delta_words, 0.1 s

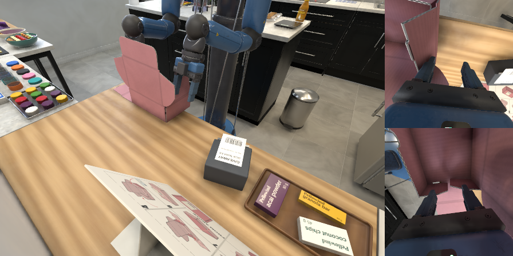R -222 408 762, 0 100 -1, -59 -1 -81, 62. L -26 366 579, -20 95 -26, 78 -1 -63, 64. Base. Camera 1293, 1 68 74, 100 -2 0

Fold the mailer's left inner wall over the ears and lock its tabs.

R down 9 away 1 tipaway 0 open 1 L left 25 down 6 away 16 tipnear 3 tipleft 2 open 1
